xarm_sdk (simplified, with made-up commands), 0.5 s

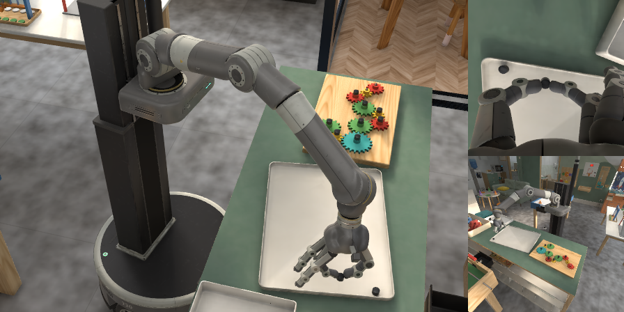R 769 -288 63, 7 -20 -98, -88 -47 4, 12, tips 0 -20 158, 30 111 167, 0 16 160, -30 108 169. Base. Camera 950 -1252 1350, -34 66 -67, 89 46 0
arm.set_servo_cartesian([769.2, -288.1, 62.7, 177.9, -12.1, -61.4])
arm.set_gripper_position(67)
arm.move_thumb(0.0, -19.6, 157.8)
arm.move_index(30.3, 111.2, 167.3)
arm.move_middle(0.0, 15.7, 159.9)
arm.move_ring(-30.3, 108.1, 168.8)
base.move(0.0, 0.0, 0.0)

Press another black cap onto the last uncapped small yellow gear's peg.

arm.set_servo_cartesian([744.4, -182.9, 109.9, 177.7, -11.9, -52.3])
arm.set_gripper_position(0)
arm.move_thumb(0.0, -14.7, 155.8)
arm.move_index(30.3, 97.0, 175.1)
arm.move_middle(0.0, 8.3, 156.7)
arm.move_ring(-30.3, 96.5, 175.4)
base.move(0.1, 0.0, 0.0)
